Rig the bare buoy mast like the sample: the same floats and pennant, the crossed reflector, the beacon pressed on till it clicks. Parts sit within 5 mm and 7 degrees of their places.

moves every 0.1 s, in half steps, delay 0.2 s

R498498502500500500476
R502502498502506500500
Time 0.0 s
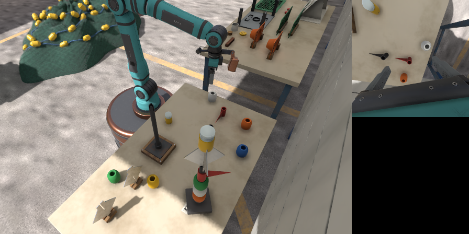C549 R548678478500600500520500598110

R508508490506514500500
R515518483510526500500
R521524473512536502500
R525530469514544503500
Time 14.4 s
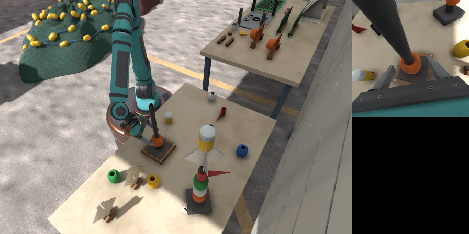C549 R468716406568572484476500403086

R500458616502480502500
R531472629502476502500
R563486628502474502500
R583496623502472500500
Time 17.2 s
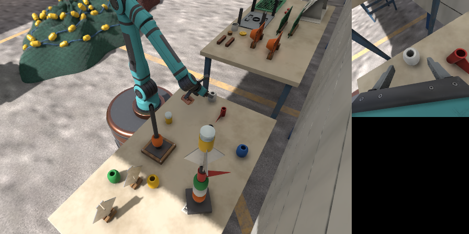C549 R548723495558572538554500416086

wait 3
R512512506
R524528513
R537542519
R541548522
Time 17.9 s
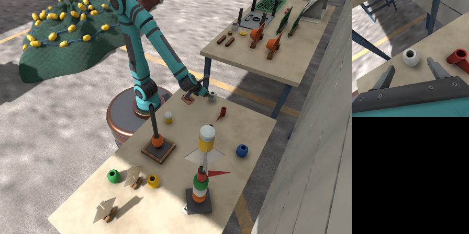C549 R549724495559572538554500416086

R539544522
R533540521
R527534519498500500500
R521528517
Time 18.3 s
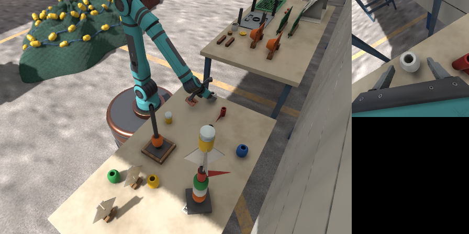C549 R555731498558572538554500416086

R514520513
R508510508500500500500
hold
hold
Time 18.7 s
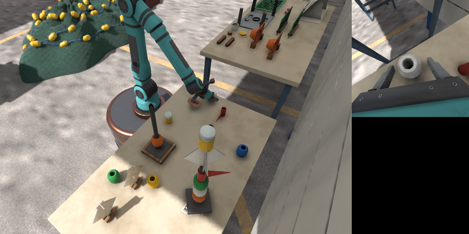C549 R559736500558572538554500416086

hold
R498498500500500500467
hold
hold
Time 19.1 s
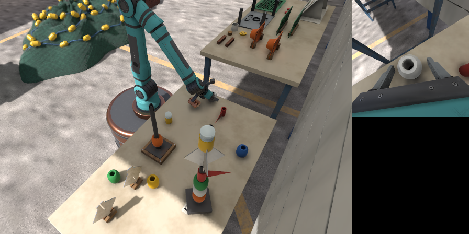C549 R559736501558572538554500416086

hold
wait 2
R498470498500502500496
R494440494500504500500
R481406477500510498500
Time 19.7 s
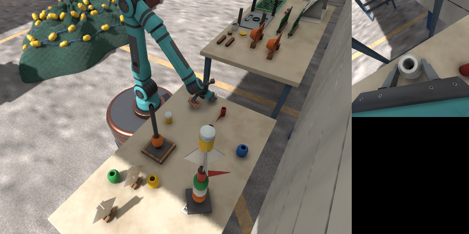C549 R559736500558572538554500416056

R466386459500516498500
R450380440500520498500
R437382428500522498500
R429386417500524498500
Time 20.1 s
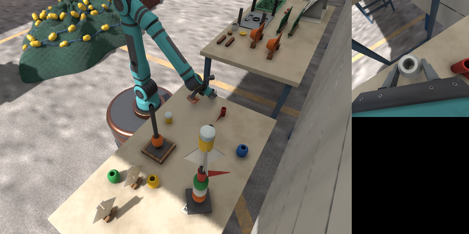C549 R557725498560572536551500414056

R425392413500524500500
R421396409500524500500
R419400407500524500500
R418400405498526500500
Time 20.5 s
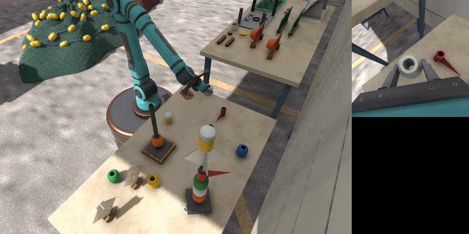C549 R547708486564571528540500409056

R416402405498526500500
R414404405498526500500
R414404403500526500500
R414406403500526500500
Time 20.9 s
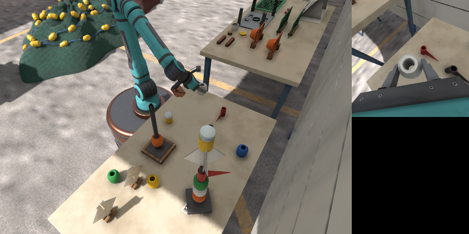C549 R535693472567571520528500404056

R414406401500526502500
R412408403498526502500
R412408403498524502500
R410408403498526500500
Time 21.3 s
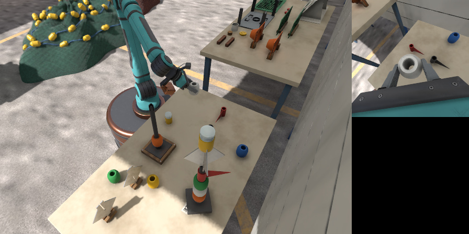C549 R522679457569571510515500401056

R410408401500526500500
R410408401500526500500
R410410399500526500500
R408412398500526500500
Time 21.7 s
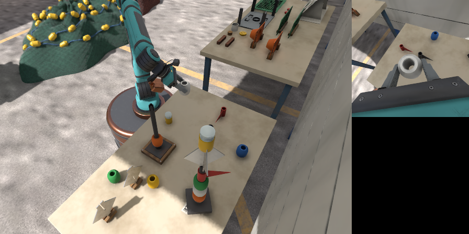C549 R509665443570572501502499400056

R406414398500526500500
R404416398498528500500
R404422396498528500500
R402436394500530498500
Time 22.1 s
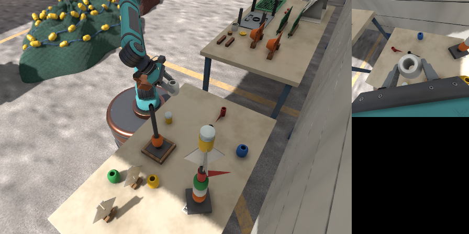C549 R495652428569572492489500401056

R404452396500532498500
R419484413500528498500
R440510436500524500500
R463520463
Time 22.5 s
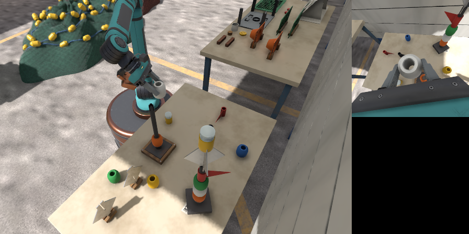C549 R480641412567572482474500404056

hold
hold
R496500500500502500500
hold
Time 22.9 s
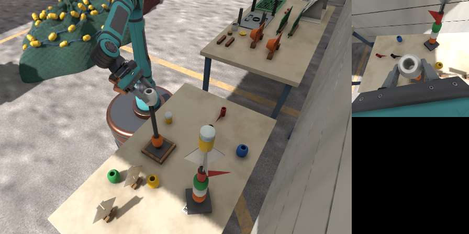C549 R473643404565572475464500407056

hold
hold
R498508508
R498520510
R498532510
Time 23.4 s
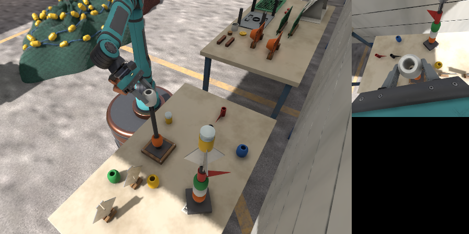C549 R473643403565572475463500407056

R498538508
R498550506
R498566504
R498588504
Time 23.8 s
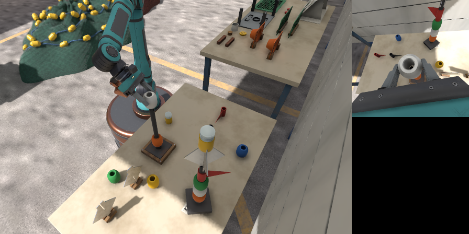C549 R473648404565572474463500407056

R498606504
R498620504
R498628504
R498630504
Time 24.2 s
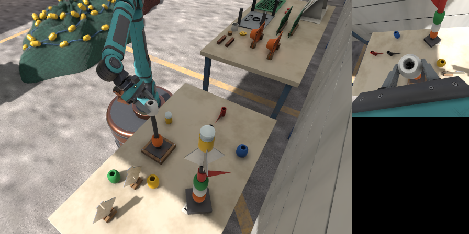C549 R472664404565572474463500407056

R498630504
R498630504
R498626504
R498614504
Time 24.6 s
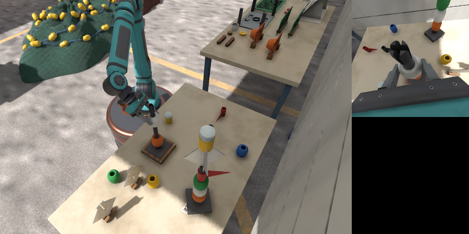C549 R472682404565572474463500407056

R498594504
R498572504
R498552504
R498530504
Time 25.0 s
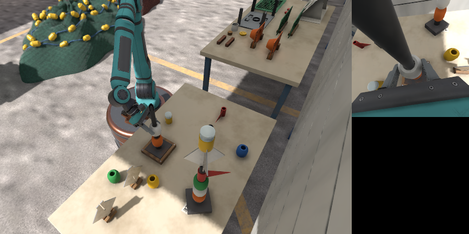C549 R472699404565572474463500407056

hold
hold
hold
hold
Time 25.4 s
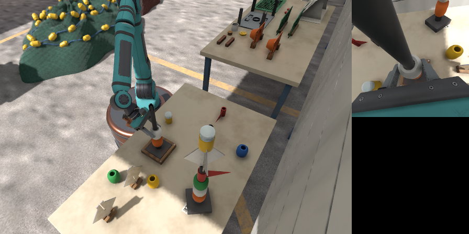C549 R472704404565572474463500407056

R498498502
hold
hold
hold
R500498502500500500530
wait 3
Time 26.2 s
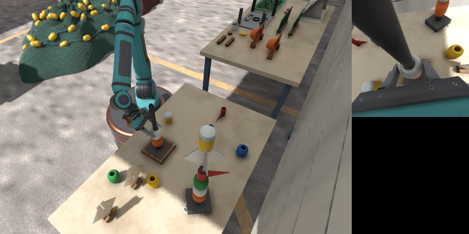C549 R472705404565572474463500407068

hold
R498496502
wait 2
R482478509
R465460515
R447442520
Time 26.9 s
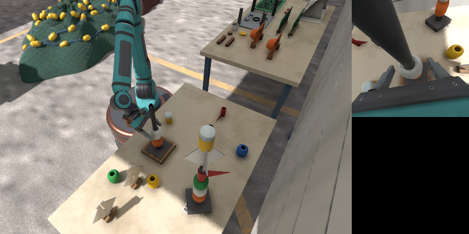C549 R472705404565572474463500407086

R433438517500502500500
R414456499500508500500
R395480474500514500500
R382510447500518502500
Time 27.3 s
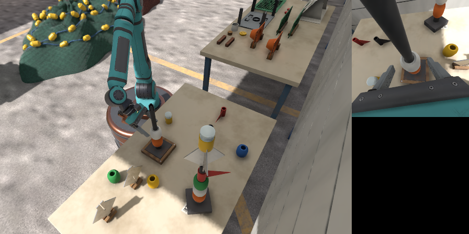C549 R466698407565572474463500407086

R377530431500520502500
R377544423500522502500
R379552419500522500500
R379554417500522500500
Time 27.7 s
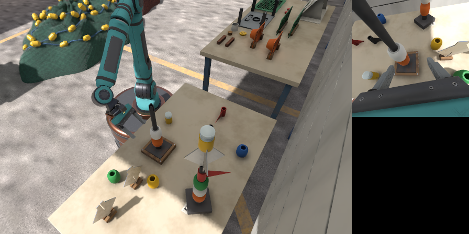C549 R450697401562572469456500410086

R381558417500520500500
R383560416500520500500
R385562416500520502500
R391566418498522502500
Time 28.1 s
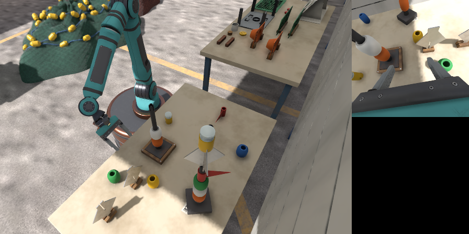C549 R432705388559572463446500416086

R403570422498520502500
R426568435500518500500
R452560450500514500500
R475542471
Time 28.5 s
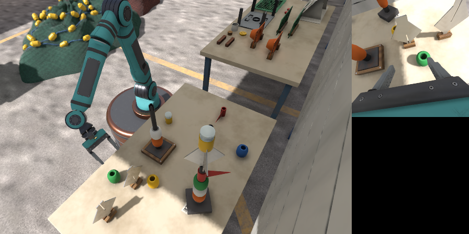C549 R413717374554572456437500422086

R489522486
hold
hold
hold
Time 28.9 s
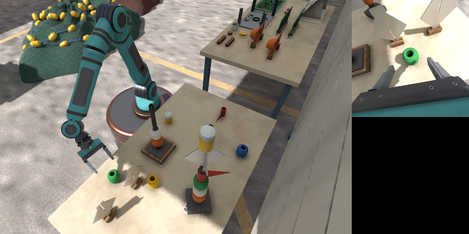C549 R409723369552572454434500425086

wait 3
R510512492
R521526483
R533542475
R537548471
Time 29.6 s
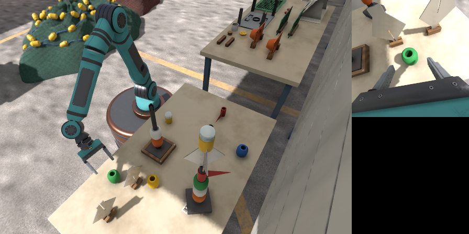C549 R409724369552572454433500425086

R537546473
R531540475
R525534479
R521528483
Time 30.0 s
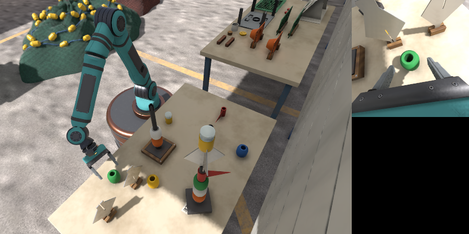C549 R414731365552572454433500425086

R514518489
R508510494
hold
hold
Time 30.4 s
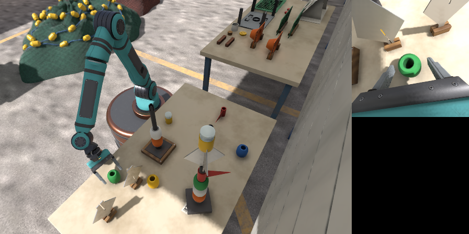C549 R418736361552572454433500425086

R500498502500500500467
hold
hold
hold
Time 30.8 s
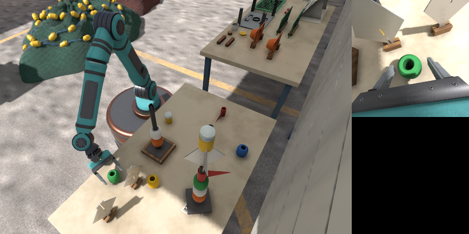C549 R418736361552572454433500425080

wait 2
R502470502500500500495
R504442504
R516406513498496500500
R525382523498492500500
